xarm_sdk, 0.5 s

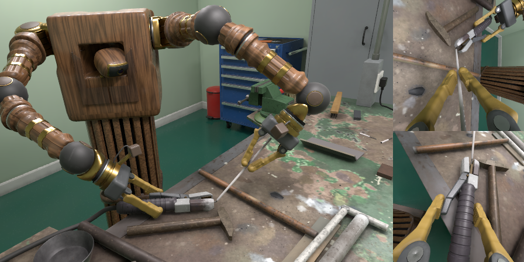R 522 160 872, -2 75 -66, 100 3 0, 57. L 504 396 947, 0 -67 -74, -31 -71 64, 4. Camera 1095 242 1304, -91 5 -40, 7 100 -5
right.set_servo_cartesian([522.4, 160.4, 871.7, 180.0, -48.5, 91.7])
right.set_gripper_position(483)
left.set_servo_cartesian([504.4, 396.4, 946.7, 139.3, -11.8, -13.4])
left.set_gripper_position(31)

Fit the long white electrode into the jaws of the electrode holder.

right.set_servo_cartesian([521.0, 162.0, 871.9, 180.1, -48.4, 92.4])
right.set_gripper_position(413)
left.set_servo_cartesian([509.3, 389.3, 941.6, 138.3, -12.0, -11.2])
left.set_gripper_position(0)
